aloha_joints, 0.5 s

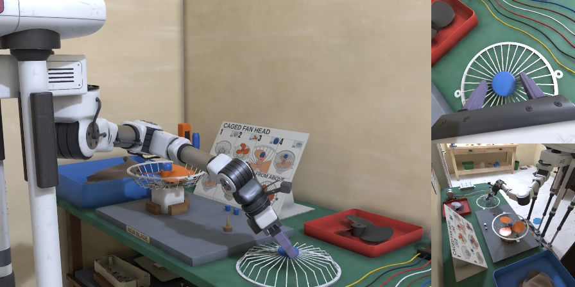R joints -38 82 104 126 137 64 -64, 681 -246 57, 47 -35 -81, -58 -81 2, 69. Torso joints 669. Base. Camera -232 -1105 530, 61 77 -17, 78 -62 0
[-0.656, 1.424, 1.820, 2.193, 2.387, 1.112, -1.113, 0.63, 0.669, 0.000, 0.000, 0.000]

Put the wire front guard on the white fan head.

[-0.656, 1.425, 1.819, 2.194, 2.386, 1.113, -1.113, 0.36, 0.669, 0.000, 0.000, 0.000]
